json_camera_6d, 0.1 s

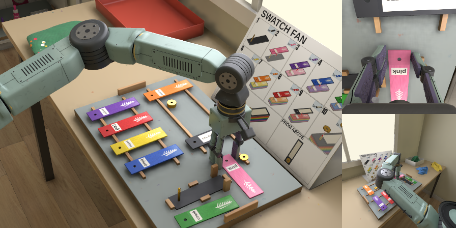R 136 102 1245, -1 78 63, 88 -29 37, 44. Base. Camera 903, 1 -78 -63
{"arm": {"position": [0.136, 0.102, 1.245], "rotation": [-0.472, -0.559, 0.682, 0.881, -0.290, 0.373], "gripper": 0.044}, "base": [0.000, 0.000, 0.000]}

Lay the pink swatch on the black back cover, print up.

{"arm": {"position": [0.136, 0.103, 1.245], "rotation": [-0.472, -0.558, 0.682, 0.881, -0.291, 0.373], "gripper": 0.030}, "base": [0.000, 0.000, 0.000]}
